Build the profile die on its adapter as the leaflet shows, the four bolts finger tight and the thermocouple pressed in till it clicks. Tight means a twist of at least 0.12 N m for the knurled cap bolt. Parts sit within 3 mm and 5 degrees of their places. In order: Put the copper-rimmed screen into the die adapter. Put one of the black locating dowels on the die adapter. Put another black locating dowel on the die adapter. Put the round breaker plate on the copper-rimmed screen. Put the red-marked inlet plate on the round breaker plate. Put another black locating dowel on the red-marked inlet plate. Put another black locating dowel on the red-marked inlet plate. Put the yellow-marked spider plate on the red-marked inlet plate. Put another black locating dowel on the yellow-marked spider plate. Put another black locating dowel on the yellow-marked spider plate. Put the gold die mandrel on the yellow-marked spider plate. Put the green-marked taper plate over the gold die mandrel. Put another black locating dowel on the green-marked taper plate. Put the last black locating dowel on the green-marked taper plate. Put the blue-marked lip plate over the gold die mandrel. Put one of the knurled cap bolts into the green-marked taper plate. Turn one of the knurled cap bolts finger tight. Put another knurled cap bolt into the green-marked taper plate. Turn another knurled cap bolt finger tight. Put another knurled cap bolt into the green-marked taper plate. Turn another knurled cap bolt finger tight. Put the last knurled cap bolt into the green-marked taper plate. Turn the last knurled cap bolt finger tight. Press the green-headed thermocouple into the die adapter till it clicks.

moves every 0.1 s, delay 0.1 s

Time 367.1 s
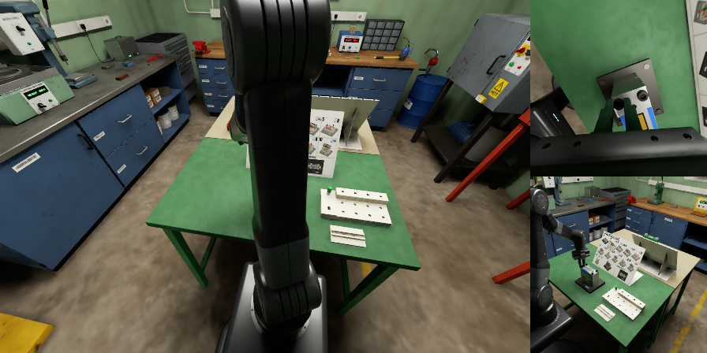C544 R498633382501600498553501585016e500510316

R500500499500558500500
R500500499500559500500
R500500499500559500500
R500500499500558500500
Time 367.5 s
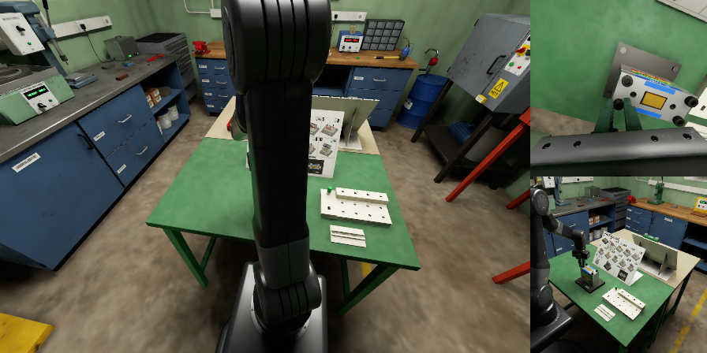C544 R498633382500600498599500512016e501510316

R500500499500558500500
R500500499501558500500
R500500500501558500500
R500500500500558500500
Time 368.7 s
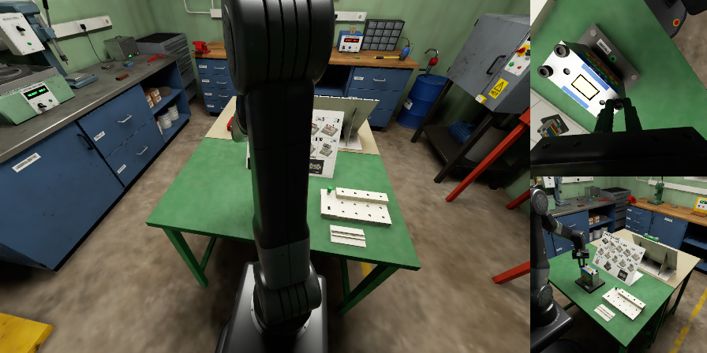C544 R498633382499600502425501434016e501509315

hold
hold
R500499500501500500514
R500499500501500500508
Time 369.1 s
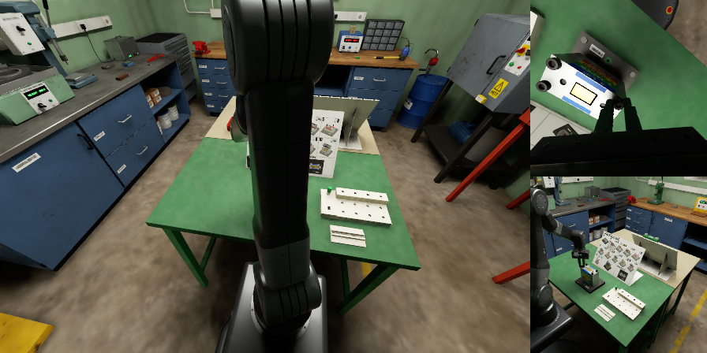C544 R498633382500600501413501451016e501509316

hold
hold
R501500499
hold
R501500499500496500500
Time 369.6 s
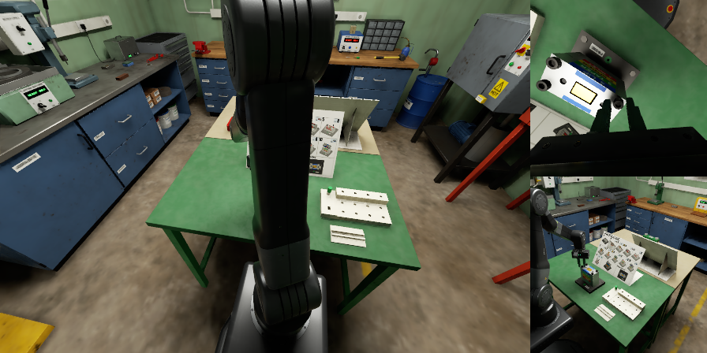C544 R498633382500600502413501451024e501509315

R500500499500475500500
R500500499499453500500
R500499499499444500500
R500499499500442501500
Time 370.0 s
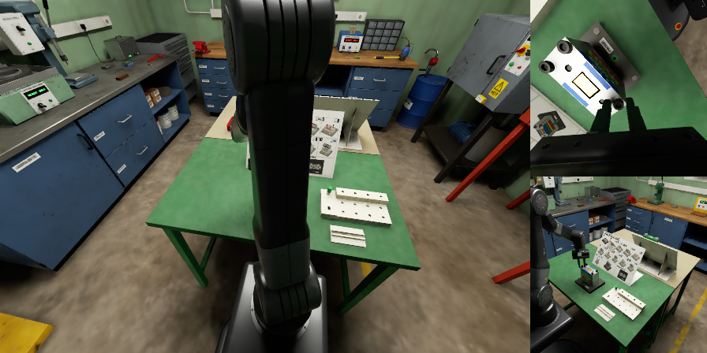C544 R498633382499600502429501430024e501509315

R500500499500442501500
R501500499500442500500
R500500499500441499500
R500499499500441500500
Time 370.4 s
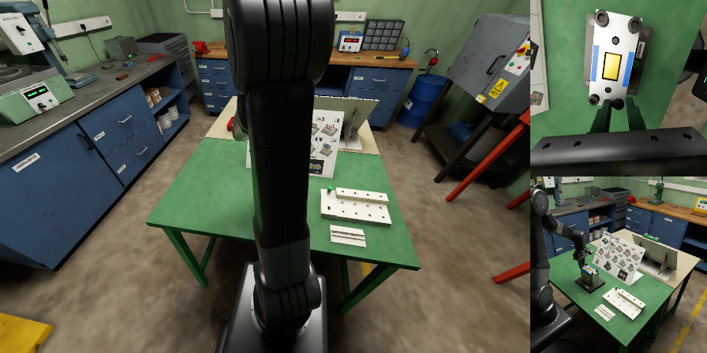C544 R498633382498600500519501402024e501509316

R500499499499442500500
R501500499499442500500
R501500499500442500500
R501499500500442500500
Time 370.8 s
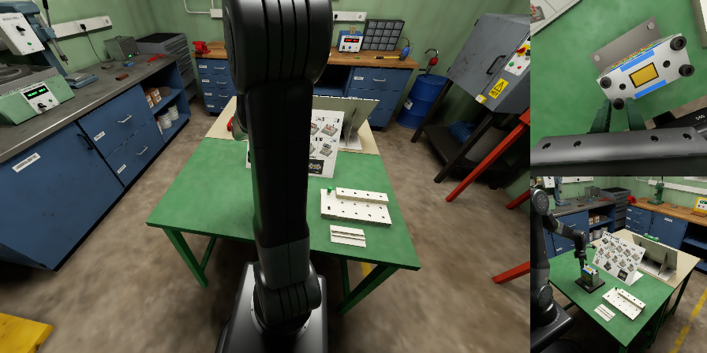C544 R498633382499600499583500444024e501510317

R500499499500442500500
R500500499500442500500
R501500499500441500500
R501500500500441500500
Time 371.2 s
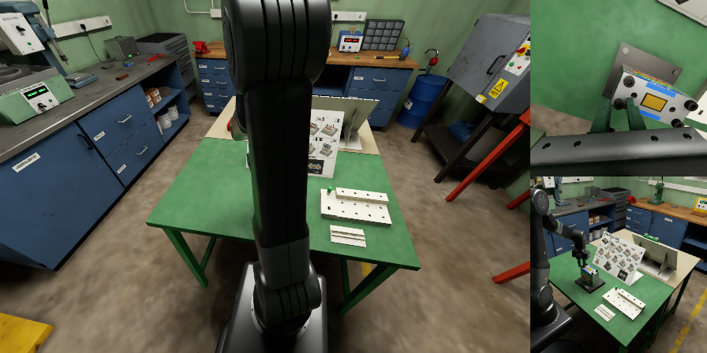C544 R498633382500600498596501529024e501510317

R501499500500442500500
R500499499500442500500
R500499499500442500500
R501500500500442500500
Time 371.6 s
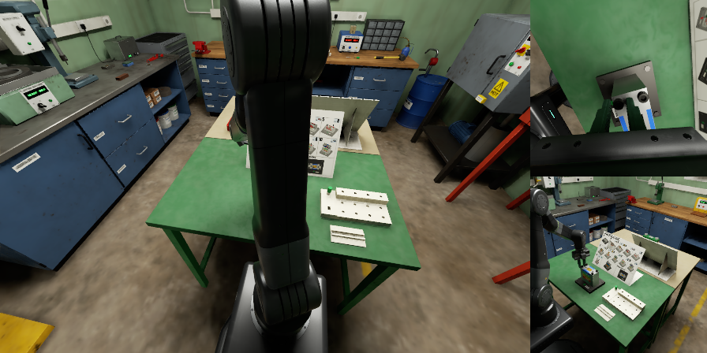C544 R498633382501600499527501596024e501510316

R501500500500442500500
R501500500500442500500
R500499499500442500500
R500499499500442500500
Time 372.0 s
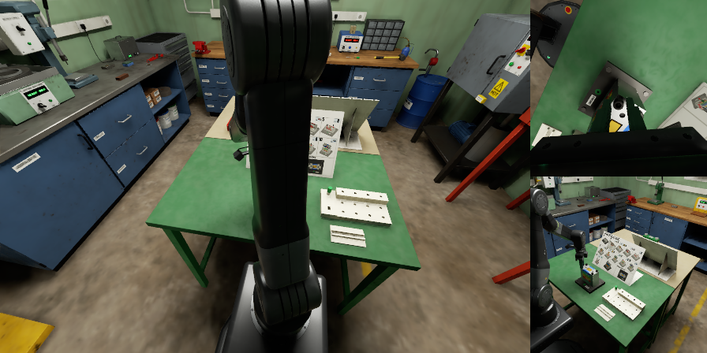C544 R499633382502600500452500588024e501509316

R500500499500441500500
R500500500500445500500
R500500500500467500500
R501499500500489500500
